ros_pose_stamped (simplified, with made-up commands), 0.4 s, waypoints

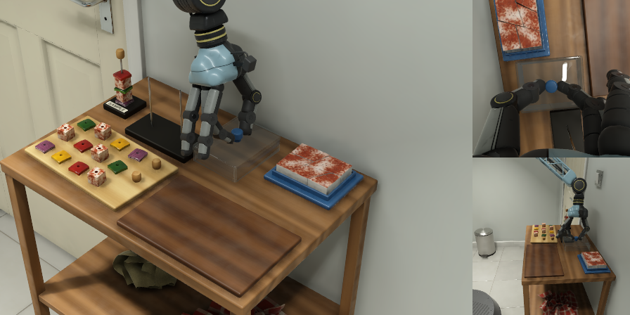R 770 272 84, 9 -36 -93, -98 -21 -1, 19, tips 0 -22 176, 30 106 171, 0 20 178, -30 103 173. Camera 147 -836 967, 39 70 -60, 87 -49 1
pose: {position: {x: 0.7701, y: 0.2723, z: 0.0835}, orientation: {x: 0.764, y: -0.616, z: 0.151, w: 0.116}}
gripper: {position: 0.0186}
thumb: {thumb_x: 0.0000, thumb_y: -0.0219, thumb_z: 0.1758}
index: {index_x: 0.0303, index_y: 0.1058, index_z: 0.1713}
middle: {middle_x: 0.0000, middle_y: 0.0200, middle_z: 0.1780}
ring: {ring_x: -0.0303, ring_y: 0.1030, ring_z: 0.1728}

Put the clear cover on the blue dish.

pose: {position: {x: 0.7849, y: 0.2368, z: 0.1138}, orientation: {x: 0.862, y: -0.468, z: 0.171, w: 0.088}}
gripper: {position: 0.0041}
thumb: {thumb_x: 0.0000, thumb_y: -0.0171, thumb_z: 0.1738}
index: {index_x: 0.0303, index_y: 0.1026, index_z: 0.1729}
middle: {middle_x: 0.0000, middle_y: 0.0110, middle_z: 0.1750}
ring: {ring_x: -0.0303, ring_y: 0.0985, ring_z: 0.1743}
